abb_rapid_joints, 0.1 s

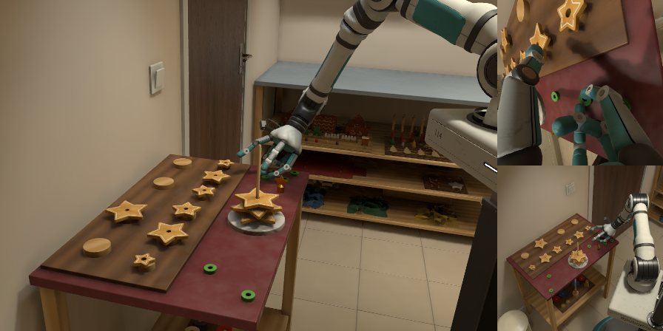R joints 66 64 85 -125 -53 -103, 437 -449 26, 57 33 -75, -82 20 -53, 70, tips 0 -93 146, 15 -5 147, -13 -17 93, -9 12 146, -86 -28 147. Torso joints 793. Base. Camera 684 790 566, -14 -91 -38, -99 14 4
MoveAbsJ [66.2,63.7,84.7,-124.9,-52.7,-103.3], vmax, fine, tool0;
g_MoveTo 70.4;
Set_thumb [0.0,-93.0,145.6];
Set_index [14.5,-4.8,146.9];
Set_middle [-12.8,-16.8,93.4];
Set_ring [-9.5,12.2,146.5];
Set_little [-85.5,-27.8,146.6];
Set_torso [792.7];
Set_base [0.0,0.0,0.0];

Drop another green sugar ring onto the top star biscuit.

MoveAbsJ [66.1,61.4,86.4,-125.2,-53.0,-102.6], vmax, fine, tool0;
g_MoveTo 55.5;
Set_index [7.4,-1.2,142.8];
Set_middle [-12.8,-16.8,93.2];
Set_ring [-3.0,6.9,142.4];
Set_little [-85.5,-27.9,146.7];
